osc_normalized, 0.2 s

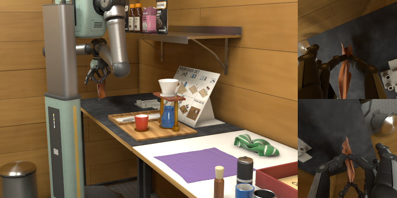R 189 59 966, 14 15 -98, -69 72 1, 0, tips 0 -10 143, 23 78 145, 0 7 144, -23 77 145. L 334 200 962, 16 17 -97, 69 -72 -1, 0, tips 0 9 144, 23 -78 145, 0 -8 144, -23 -78 145. Base. Camera -1277 -1834 1333, 70 69 -20, 70 -71 -1

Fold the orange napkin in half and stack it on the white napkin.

[0.002, 0.004, -0.001, 0.000, 0.000, 0.000, 1.00, 0.000, 0.000, 0.000, 0.000, 0.000, 0.000, 0.000, 0.000, 0.000, 0.000, 0.000, 0.000, 0.001, 0.005, -0.001, 0.000, 0.000, 0.000, 1.00, 0.000, 0.000, 0.000, 0.000, 0.000, 0.000, 0.000, 0.000, 0.000, 0.000, 0.000, 0.000, -0.013, -0.020, -0.028]
